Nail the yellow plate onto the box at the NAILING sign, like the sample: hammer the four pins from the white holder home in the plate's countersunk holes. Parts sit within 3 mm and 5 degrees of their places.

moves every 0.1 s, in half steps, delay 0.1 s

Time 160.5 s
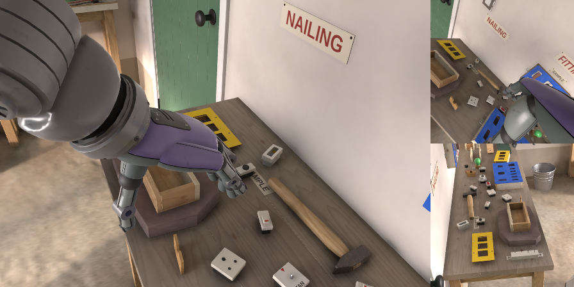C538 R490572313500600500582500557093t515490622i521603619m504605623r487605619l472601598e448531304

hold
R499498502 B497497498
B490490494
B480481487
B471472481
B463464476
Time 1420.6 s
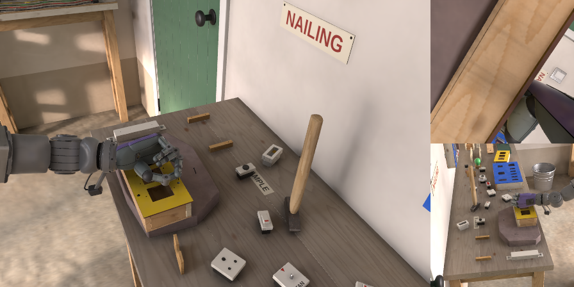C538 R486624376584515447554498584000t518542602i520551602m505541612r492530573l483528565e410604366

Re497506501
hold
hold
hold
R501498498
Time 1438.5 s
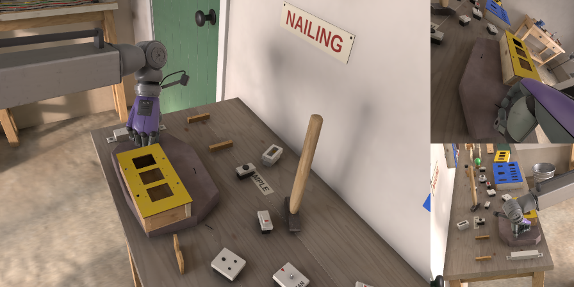C538 R465643424501599514490514401000t518538604i519556602m506536587r491532579l481532571e445587427

hold
Rt500503500i500499501
Rt500505500i501497500
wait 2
R501502498
Rt500497500i499500500l501500500
R499502497t500499499i500497499m500500498r500499498l501500499
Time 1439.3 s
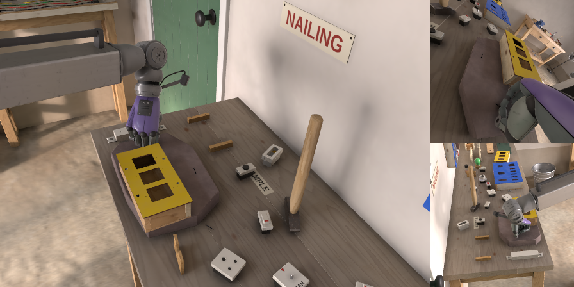C538 R465644424501599514490514401000t518542603i520554602m506536587r491532579l481532571e445587428

Rt500501498i500497498m500499496r500499496l501499496
Rt501502499i501497499m500498496l501499496
Rm500498496r500499496l501499496
Rt501503499m500498496r500499496l501499496
R499502497i500498499m500499496r500499496l501500497
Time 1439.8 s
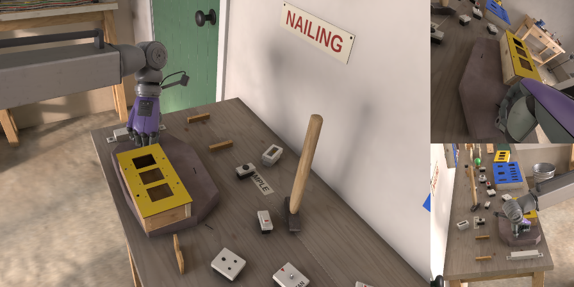C538 R465644424501599514490514401000t518541602i521551601m506534583r491531575l482531566e445587427

Rm500499496r500499496l501500498
hold
Ri500498499r500500497
hold
hold
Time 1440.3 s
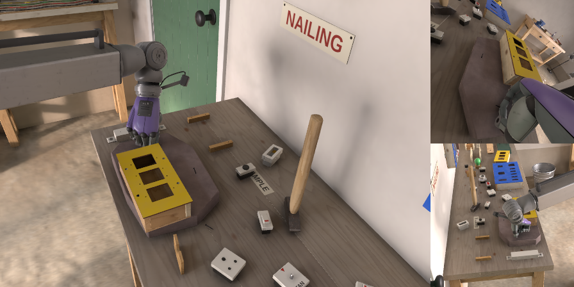C538 R465644424501599514490514401000t518542602i520551601m506533578r492530571l483531563e445587427

R499498497t500504499i500497498m500500498r500500496l501500499
Ri501496498m500500497r500499496l501500498
Rt501505498m501499496r500499496l501500497
Rm501499496r500499496l501500497
hold
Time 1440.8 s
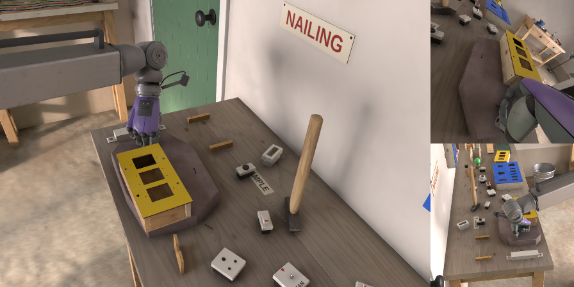C538 R465644424501599514490514401000t518542602i521551601m507533575r492529568l483531560e445587427

Rt500503499i499498498m500500498r500500497
Rm500501501r500501499l500500502
Rm499501503r499501501l500500503
Rl500500504
hold
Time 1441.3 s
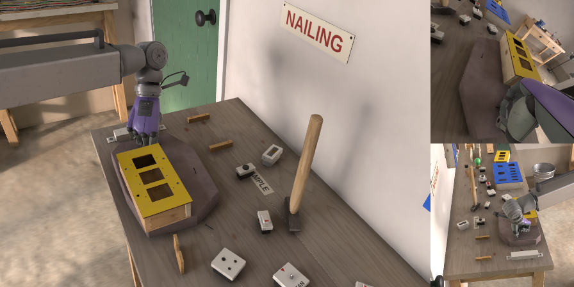C538 R465644424501599514490514401000t516542602i520551602m507533573r492529566l483531559e445587427

Rm500500502r500500501
R498496499
R498492499
R499488497
R499488497
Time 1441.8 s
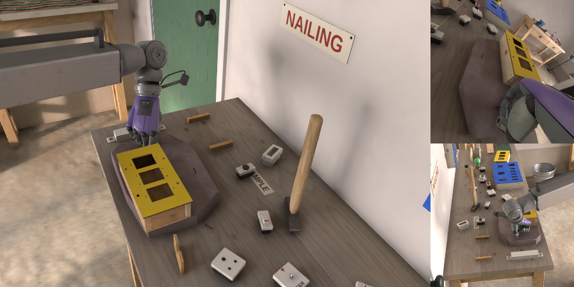C538 R465643424501599514490514401000t516542602i520552602m507533576r492529569l483530561e445587428

R499490497
hold
hold
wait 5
R499484497
R499466497
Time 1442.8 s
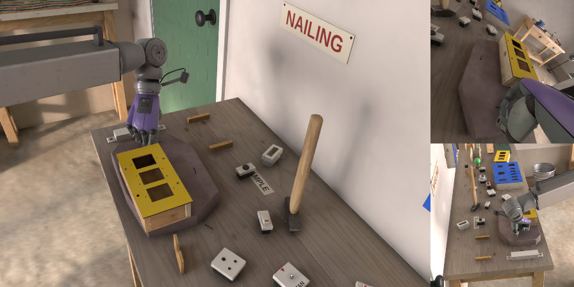C538 R465642424501599514490514401000t516542602i520552602m507533576r492529569l483530561e445585428

R499444497
R499430497500496500500
R498434496498484499500
R497446498497472498500
R495466497497462498500
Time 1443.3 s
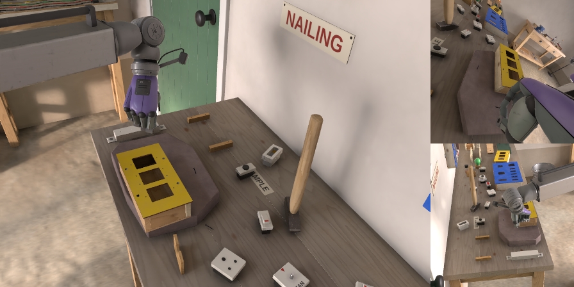C538 R464628424501599513496513401000t516542602i520552602m507533576r492529569l483530561e444575427

R495480497497460498500
R493488496497458498500
R495488497497458498500
R495488497498458496500
R495488497496460495500
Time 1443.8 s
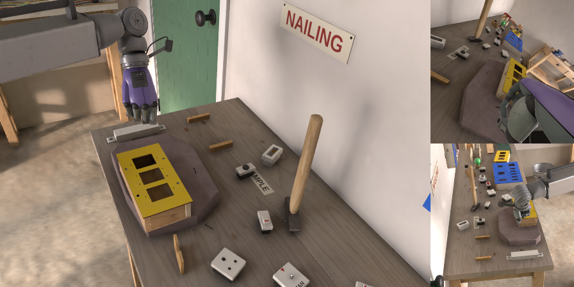C538 R463624424498599510531510405000t516542602i520552602m507533576r492529569l483530561e435571426

R493488496496460495500
R495488497497460498500
R496490495497460498500
R495490497497458498500
R493488496498458496500
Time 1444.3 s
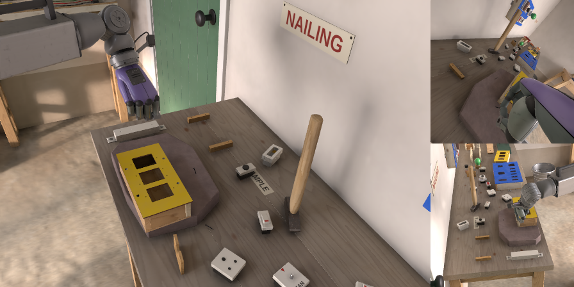C538 R462622423498600506562506422000t516542602i520552602m507533576r492529569l483530561e427570422

R493488496498460496500
R493488496498460496500
R495488497497460498500
R496488495495460497500
R496490495495460497500
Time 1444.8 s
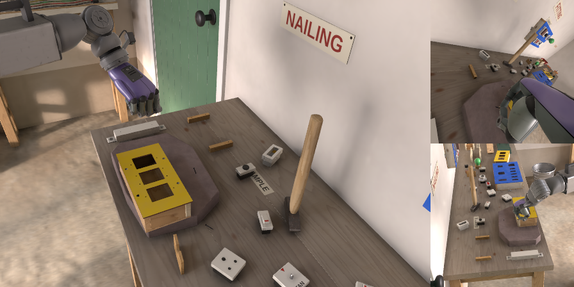C538 R461619423499600502585502448000t516542602i520552602m507533576r492529569l483530561e419568415

R496492495491460496500
R495492497488462497500
R495494497483464496500
R496496495482466495500
R496498495480466494500
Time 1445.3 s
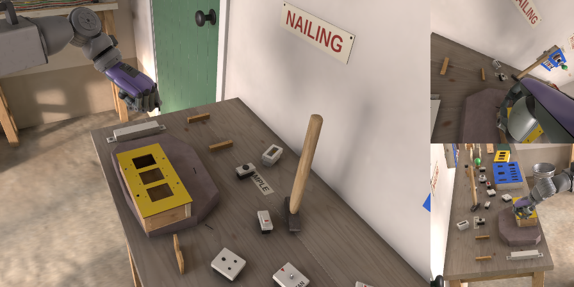C538 R460618422502600491598496479000t516542602i520552602m507533576r492529569l483530561e414568410

R496498495480466494500
R496498495479466496500
R496500495477466495500
R494500494477466495500
R494500494480466494500
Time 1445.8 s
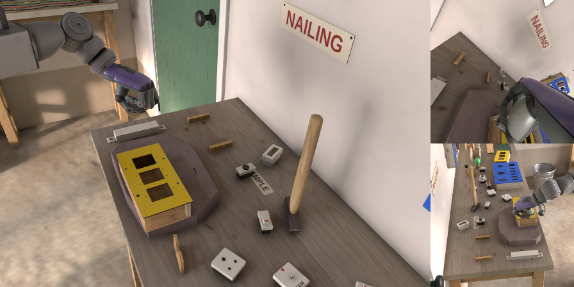C538 R460618421512596474599490510000t516542602i520552602m507533576r492529569l483530561e410570409

R494498494479466496500
R496498495477466495500
R496498495477466495500
R494500494480466494500
R496500492480466494500
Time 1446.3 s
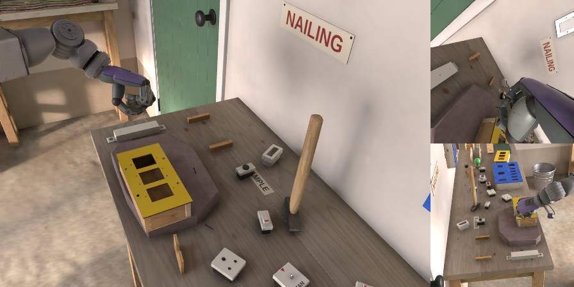C538 R459618420526589462591491540000t516542602i520552602m507533576r492529569l483530561e406572406

R496500492477466495500
R496500492477466495500
R494500494477468495500
R494502494478470490500
R494504494477474485500
